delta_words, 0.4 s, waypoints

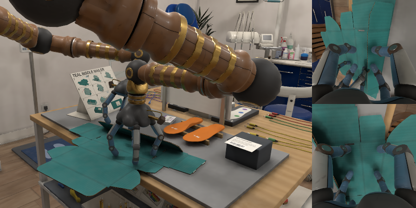R -63 454 914, -3 100 -3, -99 -3 -11, 109, tips 0 -64 178, 64 0 179, 0 64 179, -65 -2 178. L -131 405 1058, -25 90 -35, -19 30 93, 70, tips 0 44 179, 45 0 178, 0 -45 178, -45 1 178. Base. Camera 1308, 1 29 96, 100 -3 0

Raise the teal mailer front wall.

R right 1 down 13 near 2 tipnear 2 tipleft 2 close 26t500513500i485500500m500486500r512503501 L right 24 up 5 away 39 tipaway 0 open 26t500514500i513500500m500487500r485497501 B500500500
